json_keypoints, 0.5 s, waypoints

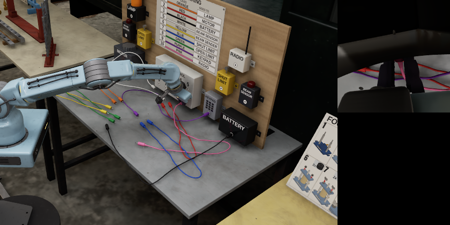R 785 201 66, 35 29 -89, 62 -79 -1, 12. Base. Camera 623 -1336 1004, 6 84 -55, 100 -4 5
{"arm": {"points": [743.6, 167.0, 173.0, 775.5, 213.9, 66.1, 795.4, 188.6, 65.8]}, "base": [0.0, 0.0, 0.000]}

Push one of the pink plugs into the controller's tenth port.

{"arm": {"points": [753.5, 174.0, 172.8, 789.6, 216.3, 66.0, 802.1, 200.5, 65.8]}}
